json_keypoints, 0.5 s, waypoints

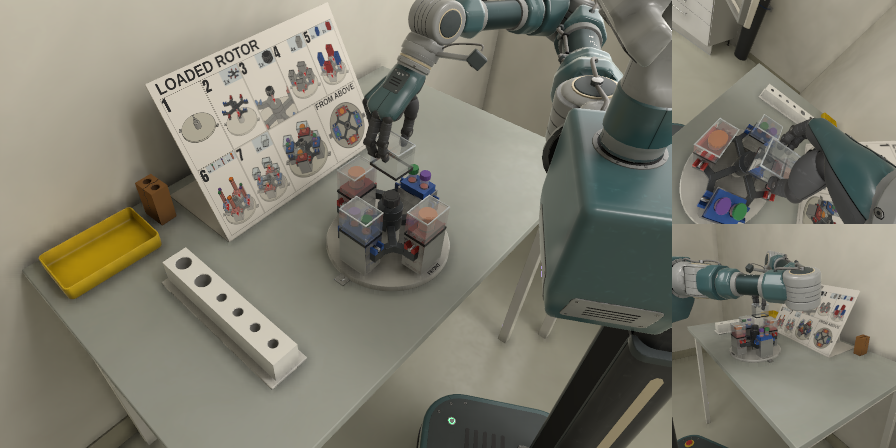R 346 -220 1005, 0 0 -100, 56 83 0, 40, tips 16 18 124, 24 73 126, 7 74 125, -10 42 56, -22 42 51. Base. Camera 263 551 1583, 17 -69 -71, -97 -23 -1
{"arm": {"points": [345.6, -220.4, 1124.8, 328.6, -245.3, 1004.8, 362.4, -195.2, 1004.8], "thumb": [15.6, 18.0, 124.3], "index": [24.1, 73.4, 125.6], "middle": [6.6, 73.6, 125.2], "ring": [-10.3, 42.0, 56.1], "little": [-21.8, 41.7, 50.9]}, "base": [0.0, 0.0, 0.000]}

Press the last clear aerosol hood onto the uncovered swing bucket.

{"arm": {"points": [293.6, -268.2, 1102.0, 280.8, -287.8, 982.1, 304.2, -248.8, 981.9], "thumb": [17.3, 40.6, 119.0], "index": [22.8, 60.9, 123.3], "middle": [6.1, 62.0, 121.9], "ring": [-10.1, 41.8, 56.2], "little": [-21.4, 41.7, 50.8]}, "base": [0.0, -0.1, 0.000]}
